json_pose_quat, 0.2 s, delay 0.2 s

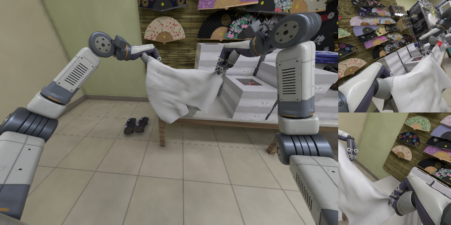R 646 -157 656, 32 33 -89, 86 30 42, 0, tips 16 32 123, 21 45 124, 4 45 125, -13 47 122, -28 49 110. L 649 90 655, 27 -55 -79, -64 51 -57, 0, tips 15 -36 125, 21 -51 126, 3 -49 127, -13 -48 122, -28 -49 109. Base. Head 5 34. Camera 138 7 774, 82 7 -57, 8 -100 0
{"right": {"position": [0.646, -0.157, 0.656], "rotation": [0.040, 0.543, 0.806, 0.232], "gripper": 0.000, "thumb": [0.016, 0.032, 0.123], "index": [0.021, 0.045, 0.124], "middle": [0.004, 0.045, 0.125], "ring": [-0.013, 0.047, 0.122], "little": [-0.028, 0.049, 0.110]}, "left": {"position": [0.649, 0.090, 0.655], "rotation": [0.015, -0.377, 0.868, -0.323], "gripper": 0.000, "thumb": [0.015, -0.036, 0.125], "index": [0.021, -0.051, 0.126], "middle": [0.003, -0.049, 0.127], "ring": [-0.013, -0.048, 0.122], "little": [-0.028, -0.049, 0.109]}, "base": [0.000, 0.000, 0.000], "head": [0.083, 0.601]}

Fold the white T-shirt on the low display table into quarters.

{"right": {"position": [0.638, -0.158, 0.640], "rotation": [0.040, 0.543, 0.806, 0.233], "thumb": [0.021, 0.075, 0.099], "index": [0.017, 0.023, 0.111], "middle": [0.005, 0.035, 0.118]}, "left": {"position": [0.641, 0.089, 0.639], "rotation": [0.013, -0.378, 0.871, -0.314], "thumb": [0.022, -0.083, 0.096], "index": [0.018, -0.023, 0.111], "middle": [0.006, -0.033, 0.117], "ring": [-0.012, -0.047, 0.121]}}
